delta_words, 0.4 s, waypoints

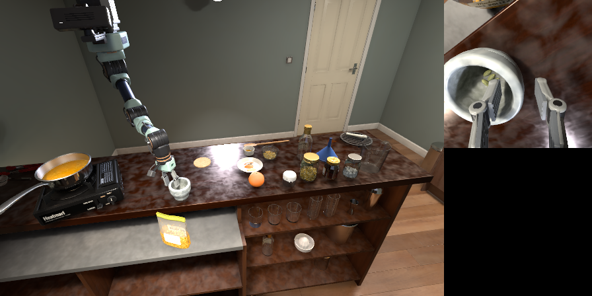R -270 671 806, 8 100 -4, -91 9 40, 43. Base. Camera 1786, -3 52 85, 100 5 0

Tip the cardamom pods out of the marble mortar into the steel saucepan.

R right 0 tipaway 0 close 43 B501501500
